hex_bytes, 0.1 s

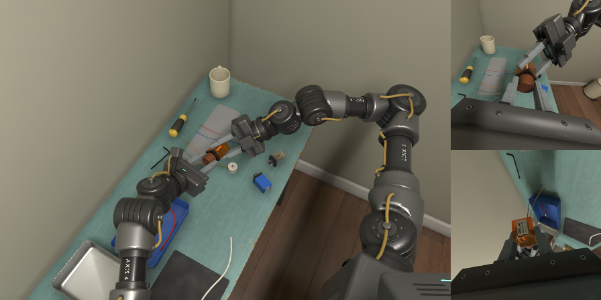R -20 813 525, -85 49 -18, 51 72 -48, 34. L -50 805 487, 55 43 72, 79 2 -61, 31. Camera 1033, 0 84 54, 100 0 0

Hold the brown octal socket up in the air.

8508037D6800800800FD6800800800800800800FFF
